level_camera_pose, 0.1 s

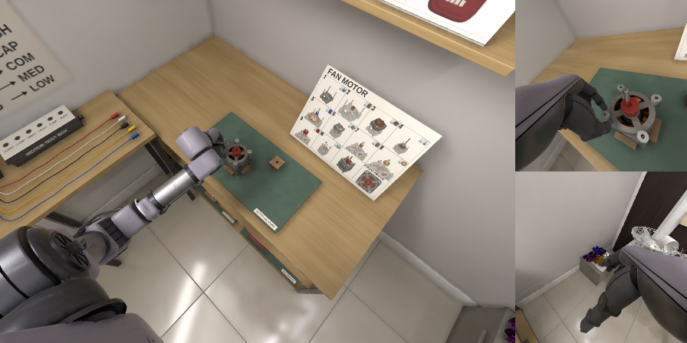R 430 587 -134, 12 94 32, 94 0 -35, 96, tips 15 -12 123, 26 105 124, 5 106 125, -16 106 122, -40 102 103. L -130 730 453, 22 98 -5, 14 -8 -99, 10, tips 15 -28 124, 22 -64 125, 5 -43 75, -11 -40 66, -27 -37 60. Base. Head 43 63. Camera 833, 0 89 45, 100 0 0
R607647216512594532594500465096t500500500i500500500m500500500r500500500l500500500 L468683363522598495514492401010t500500500i500500500m500500500r500500500l500500500 B500500500 E500500

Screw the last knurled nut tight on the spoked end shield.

R607647217512594532594500465096 L468683363521598505558492419010t500499500
